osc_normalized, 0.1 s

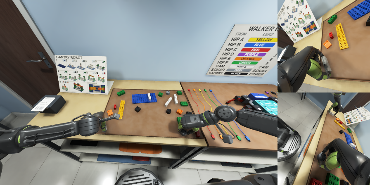R 302 -293 25, 0 1 -100, 33 94 1, 17, tips 15 24 124, 15 68 126, 6 43 74, -10 40 66, -22 39 60. L 399 164 25, 0 0 -100, -97 -25 0, 40, tips 15 -11 124, 15 -87 126, 6 -44 74, -10 -40 66, -21 -39 60. Base. Camera 103 -11 547, 72 -9 -68, -12 -99 0

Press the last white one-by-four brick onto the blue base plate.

[0.000, 0.000, 0.000, 0.000, 0.000, 0.000, 0.98, 0.006, 0.053, -0.012, 0.006, -0.052, -0.015, 0.000, -0.001, -0.013, 0.000, 0.000, -0.009, 0.001, 0.003, -0.008, 0.000, 0.000, 0.000, 0.000, 0.000, 0.000, 0.53, 0.003, -0.049, -0.009, 0.006, 0.049, -0.006, 0.000, 0.000, 0.000, 0.000, 0.003, -0.006, 0.000, 0.000, -0.006, 0.000, 0.000, 0.000]
